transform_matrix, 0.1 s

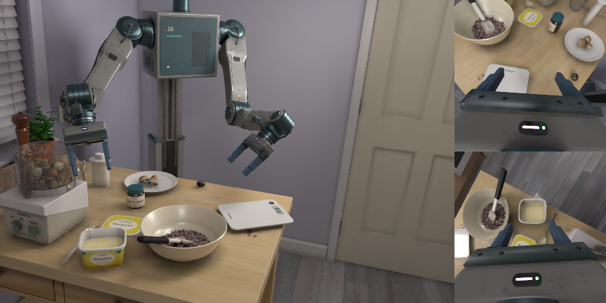R 726 -536 239, 55 1 -83, -17 -98 -13, 76. L 679 -43 159, -6 -74 -67, -100 8 0, 110. Camera 1822 -745 691, -82 47 -34, 48 88 5
right matrix: 0.817 -0.168 0.552 0.726 -0.211 -0.977 0.015 -0.536 0.537 -0.129 -0.834 0.239; gripper: 0.076
left matrix: -0.055 -0.997 -0.059 0.679 -0.671 0.081 -0.737 -0.043 0.740 0.000 -0.673 0.159; gripper: 0.110

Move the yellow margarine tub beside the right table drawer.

right matrix: 0.824 -0.245 0.511 0.769 -0.240 -0.968 -0.078 -0.536 0.514 -0.059 -0.856 0.178
left matrix: -0.055 -0.997 -0.060 0.678 -0.671 0.082 -0.737 -0.043 0.740 0.000 -0.673 0.159
